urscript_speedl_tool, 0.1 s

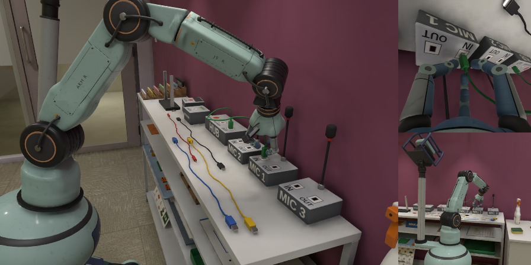R 199 333 777, 13 88 46, -28 -41 87, 27, tips 0 -22 146, 19 11 147, -19 10 146. Base. Camera 424, 0 35 94, 100 0 0

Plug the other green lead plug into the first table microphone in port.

speedl(in_tool([-0.002, 0.006, -0.008, 0.42, 0.08, 0.44]), a=5)
rq_move(206)
set_thumb([0.000, 0.000, 0.000])
set_index([0.000, 0.000, 0.000])
set_middle([0.000, 0.000, 0.000])
set_base([0.000, 0.000, 0.00])
